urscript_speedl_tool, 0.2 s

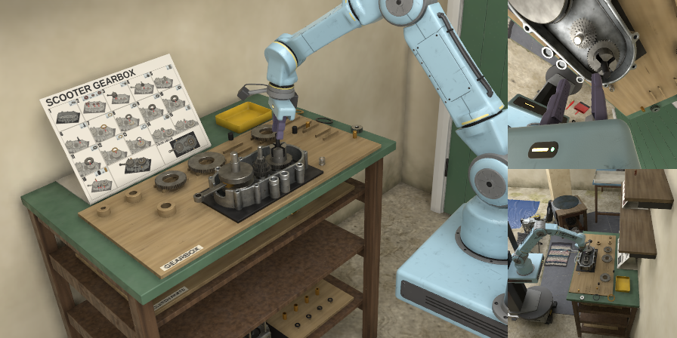R 5 682 1391, -17 98 -2, -21 -1 98, 35. Camera 847, -4 50 87, 100 8 0

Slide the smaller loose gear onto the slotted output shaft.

speedl(in_tool([0.183, 0.034, -0.071, -0.08, 0.23, 0.10]), a=5)
rq_move(131)
